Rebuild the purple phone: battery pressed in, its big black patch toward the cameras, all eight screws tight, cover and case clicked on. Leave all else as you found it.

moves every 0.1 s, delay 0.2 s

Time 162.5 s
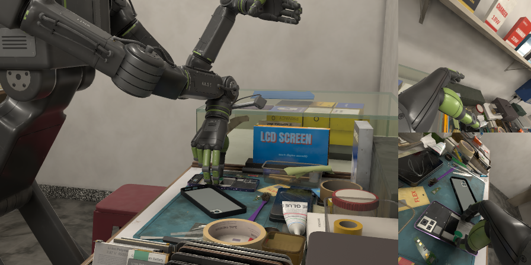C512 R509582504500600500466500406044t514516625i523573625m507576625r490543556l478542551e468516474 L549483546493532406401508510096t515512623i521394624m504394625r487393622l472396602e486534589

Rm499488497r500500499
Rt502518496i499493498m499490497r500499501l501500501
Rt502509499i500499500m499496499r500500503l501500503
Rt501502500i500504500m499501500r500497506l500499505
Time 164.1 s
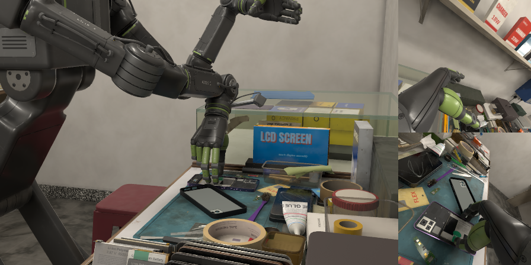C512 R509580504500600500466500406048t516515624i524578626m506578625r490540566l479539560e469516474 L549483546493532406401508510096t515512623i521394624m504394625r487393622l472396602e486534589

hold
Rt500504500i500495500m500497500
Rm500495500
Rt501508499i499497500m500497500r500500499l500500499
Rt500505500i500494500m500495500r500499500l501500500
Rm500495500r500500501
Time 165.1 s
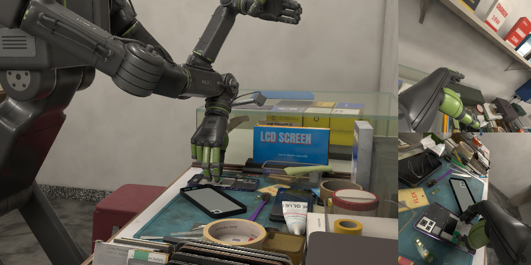C512 R509580504500600500466500406031t515523624i524569626m506570625r490540566l479539560e469516474 L549483546493532406401508510096t515512623i521394624m504394625r487393622l472396602e486534589

Rt500504499i500497499m500498499l500500499
Rt500499501i500501501m500500501l500500501
Rr500500501
hold
Rt500499500i500501500
hold
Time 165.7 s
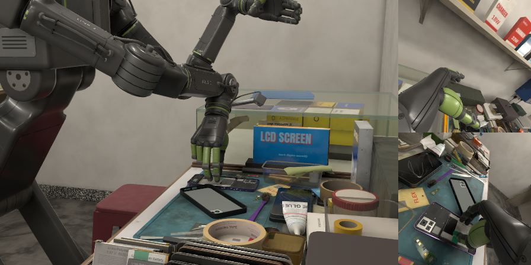C512 R509580504500600500466500406026t515527625i523567626m506567626r490540566l478539560e469516474 L549483546493532406401508510096t515512623i521394624m504394625r487393622l472396602e486534589

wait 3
R499500499
R499502499
R499503500
R499503500
R498503499
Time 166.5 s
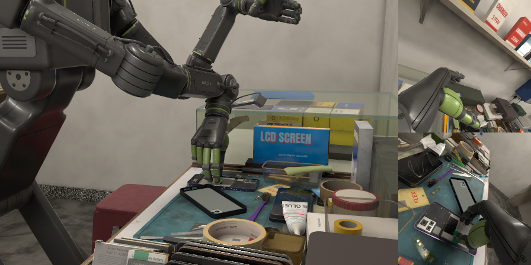C512 R509581504500600500466500406026t515526624i523568626m506567626r490540566l478539560e469516474 L549483546493532406401508510096t515512623i521394624m504394625r487393622l472396602e486534589

R498503499
Rm501500500
Ri501500499
hold
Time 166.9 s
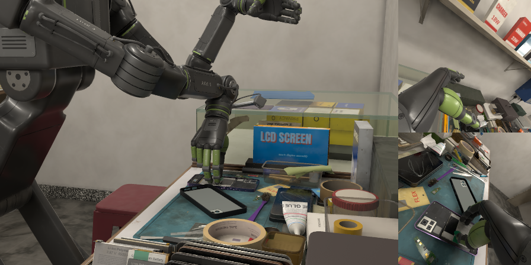C512 R509582504500600500466500406026t515526624i523567626m506567625r490540566l478539560e468516474 L549483546493532406401508510096t515512623i521394624m504394625r487393622l472396602e486534589

Rm500501500
R498503499
R498504499
R498505499
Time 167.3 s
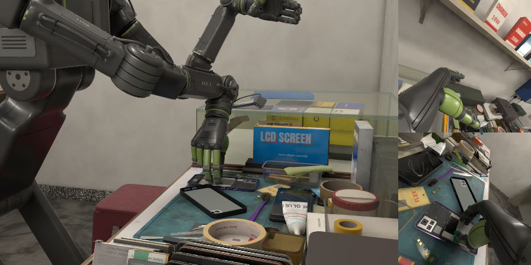C512 R509582504500600500466500406026t515526624i524567625m507567625r490540566l478539560e468516474 L549483546493532406401508510096t515512623i521394624m504394625r487393622l472396602e486534589

R498507499
R498509499i499500501
R498511499t500502500i499501500l500500499
R498512498t501507499i499498500m500497500r500500498l500500498
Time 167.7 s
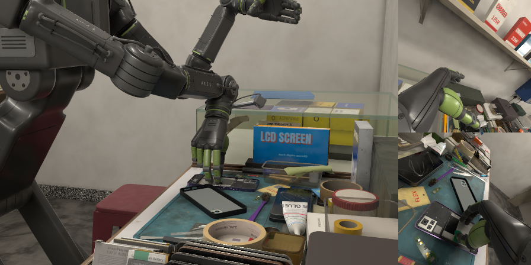C512 R509582504501600500466500406026t515527624i524567625m506568625r490540566l478539560e468516474 L549483546493532406401508510096t515512623i521394624m504394625r487393622l472396602e486534589

R497513498t502513497i499495499m500494499r500500497l501500497
R497513498t502516496i499493498m500493498r500500497
Rt502513497r500500497l501501497
Rt500502500i500497500m500499500r500500497
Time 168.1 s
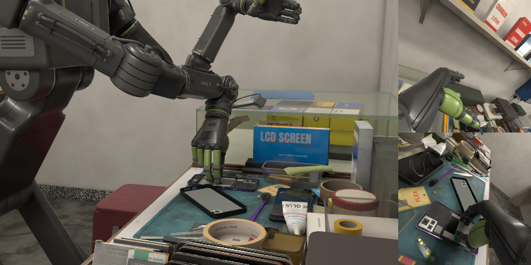C512 R509582504501600499466500406017t515533623i523567624m506563624r490540564l479539558e468516475 L548483546493532405401508510096t515512623i521394624m504394625r487393622l472396602e486534589

Rt499494502i500499502m500503502r500500497l500500498
Rt499491503i501501502m500505502r500500497l500500498
R498513502t499490503r500501498l500500498
R498515502t499491502i501502501l500501499
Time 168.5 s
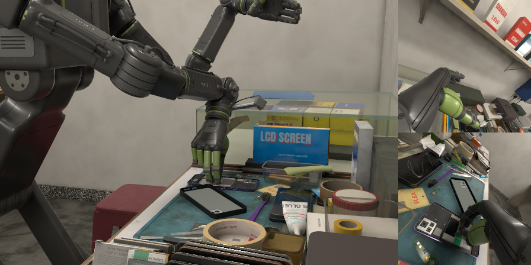C512 R509582503501600498466498406007t516540621i523563623m506561623r490540561l479540555e468516475 L548483546493532406401508510096t515512623i521394624m504394625r487393622l472396602e486534589

Rt499490503m500504502r500501501l500500501
hold
Rt499490503i500502502r500500502l500499502
Rr500500502l501499502
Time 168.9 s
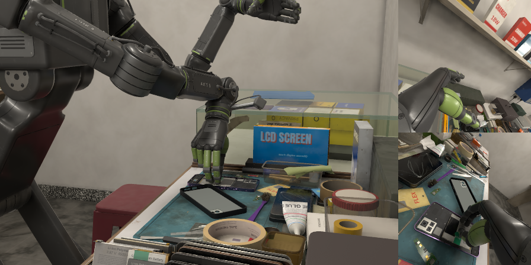C512 R509582503501600497466498406010t516539621i523564624m506563623r490541560l478540554e468516476 L548483546493532405401509510096t515512623i521394624m504394625r487393622l472396602e486534589

Rt499490503r500500502
Rr500500502l500500502
hold
Rt499491502l500500501
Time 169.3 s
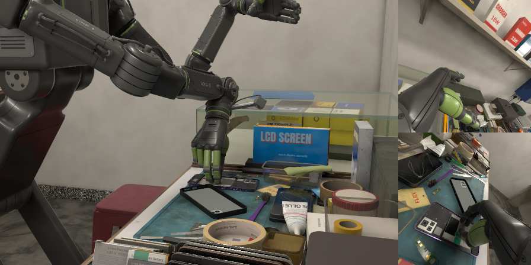C512 R509582504501600497466498406012t516537622i523565624m506563624r490541562l479539556e468516476 L548483546493532405401509510096t515512623i521394624m504394625r487393622l472396602e486534589

Rm500503501
Rr500500501
hold
hold
